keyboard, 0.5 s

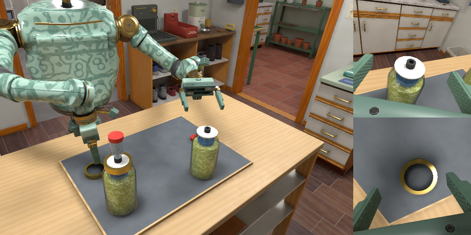R -242 532 671, 9 99 6, 37 2 -93, 96. L 108 396 748, 17 28 -94, -98 0 -18, 110. Base. Camera 1482, 2 51 86, 100 -4 0

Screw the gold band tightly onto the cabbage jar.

R> d4 f13 s3 k1 j4 L> w1
